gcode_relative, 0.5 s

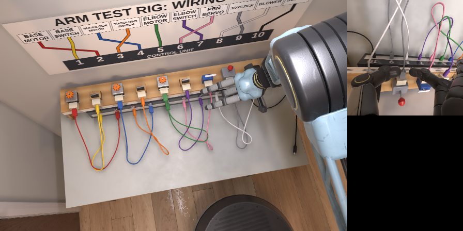R 681 5 158, 19 21 -96, -4 98 21, 18, tips 0 -22 158, 30 124 157, 0 19 160, -30 124 157. Base. Camera 362 338 1157, 28 -8 -96, -27 -96 0

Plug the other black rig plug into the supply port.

G91 G1 X-56.5 Y-55.2 Z17.4 A-3.4 B3.3 C30.1 S29.1
M100 (thumb) 0.0 -4.1 -0.1
M100 (middle) 0.0 3.7 -0.1
